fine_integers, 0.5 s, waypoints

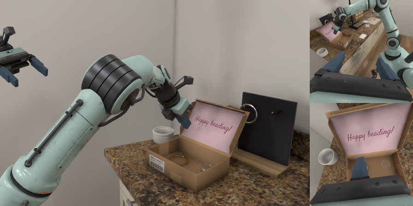R 499 -404 147, 55 -30 -78, -48 -88 0, 0. L 317 68 314, -18 -86 -47, -94 29 -18, 94. Camera -373 -581 467, 91 30 -27, 32 -95 0
49872,-40383,14655,27309,-6972,9597,0,31663,6824,31424,12104,-18461,9368,9400

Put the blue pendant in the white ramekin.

38125,-37856,11090,27948,-7846,7542,48,31679,6822,31422,12112,-18462,9373,9400
